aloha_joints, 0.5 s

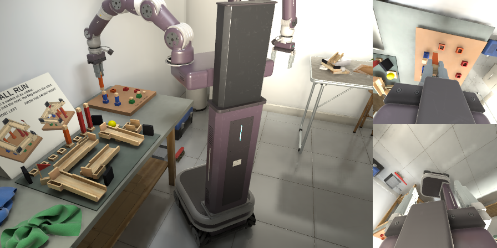R joints 83 8 28 129 -1 15 -14, 88 -435 221, 0 0 -100, -93 -36 0, 94. L joints 40 50 20 62 -1 48 6, 448 516 175, -1 1 -100, 71 -70 -1, 15. Torso joints 727. Base. Camera -1008 606 690, 79 -33 -52, -39 -92 0
[0.695, 0.873, 0.349, 1.083, -0.018, 0.839, 0.107, 0.16, 1.456, 0.139, 0.486, 2.251, -0.011, 0.267, -0.238, 1.00, 0.727, 0.000, 0.000, 0.000]

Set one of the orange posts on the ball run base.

[0.647, 0.991, 0.330, 0.993, -0.012, 0.821, 0.151, 0.00, 1.456, 0.139, 0.486, 2.251, -0.012, 0.266, -0.236, 1.00, 0.727, 0.000, 0.000, 0.000]
